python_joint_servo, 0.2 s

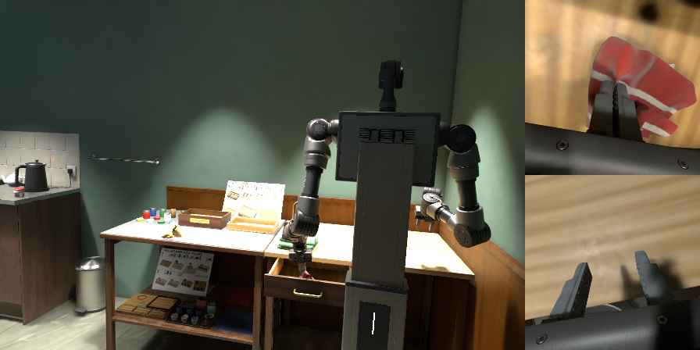R joints 2 16 -31 121 43 -90 -11, 458 -225 981, 47 2 -88, 4 -100 0, 48. L joints -22 2 24 93 -42 -59 21, 249 334 743, 17 -11 -98, 4 -99 12, 3. Torso joints 944. Base. Camera -1463 43 1423, 95 29 -12, 29 -96 3
right.servo_j([0.037, 0.279, -0.538, 2.114, 0.746, -1.578, -0.185])
right.gripper.move(0.048)
left.servo_j([-0.384, 0.031, 0.426, 1.616, -0.738, -1.033, 0.359])
left.gripper.move(0.003)
torso.move(0.944)
base.move(0.000, 0.000, 0.000)

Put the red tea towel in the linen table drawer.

right.servo_j([0.036, 0.277, -0.535, 2.113, 0.746, -1.578, -0.188])
left.servo_j([-0.315, 0.064, 0.533, 1.469, -0.920, -0.975, 0.407])
base.move(0.000, 0.000, 0.001)
